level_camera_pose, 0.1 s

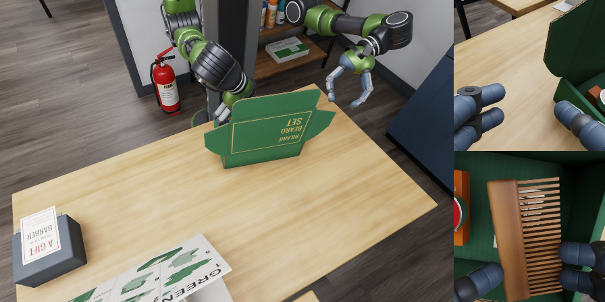R 38 586 505, 0 100 -3, -89 -1 -45, 40, tips 0 -28 129, 12 30 131, -12 30 132. L 330 517 534, -33 53 -78, -92 0 39, 42, tips 0 30 145, 12 -29 147, -12 -29 147. Base. Camera 1517, 1 82 57, 100 -1 0
R509647376500600497411499455040t500500500i500500500m500500500 L582629384467553422408500539042t500500500i500500500m500500500 B500500500

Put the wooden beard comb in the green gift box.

R514647376501600497414500449026t500507498i500492498m500493498
